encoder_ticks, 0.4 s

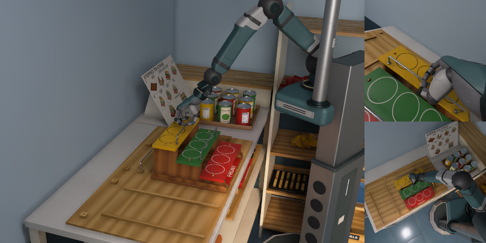R joints -58 39 109 -2 30, 337 508 193, -24 18 -95, 82 57 -11, 0, tips 19 36 105, 20 54 108, 7 45 63. Torso joints 805. Base. Camera -896 1641 969, 68 -61 -41, -67 -75 1
1384,2490,3285,2026,2389,0,19,36,105,20,54,108,7,45,63,805,0,0,2048

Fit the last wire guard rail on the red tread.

1385,2463,3289,2045,2392,8,18,30,106,18,63,108,7,43,72,805,0,0,2048
